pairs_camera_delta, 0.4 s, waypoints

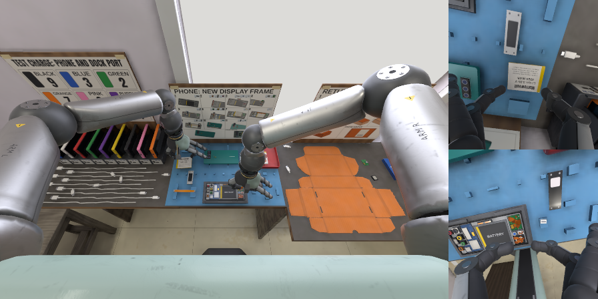R 83 162 704, 0 58 81, 99 11 -7, 25, tips 0 -24 129, 23 102 129, 0 19 130, -23 103 129. L -191 31 802, 0 59 81, -100 8 -6, 61, tips 0 40 145, 23 -103 129, 0 -38 147, -23 -103 129. Base. Head 0 54. Camera 718, 0 -59 -81

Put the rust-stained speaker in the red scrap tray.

R: position x=-10 y=+14 z=-7 rotation rx=+0.0 ry=-4.2 rz=-5.1 grip=-1 thumb thumb_x=+0 thumb_y=+2 thumb_z=-1 index index_x=+0 index_y=+0 index_z=+0 middle middle_x=+0 middle_y=+1 middle_z=+0 ring ring_x=+0 ring_y=+0 ring_z=+0 | L: position x=+0 y=+0 z=+0 grip=+1 thumb thumb_x=+0 thumb_y=-1 thumb_z=+0 index index_x=+0 index_y=+0 index_z=+0 middle middle_x=+0 middle_y=-1 middle_z=+0 ring ring_x=+0 ring_y=+0 ring_z=+0 | head pan=+0.2 tilt=+0.0
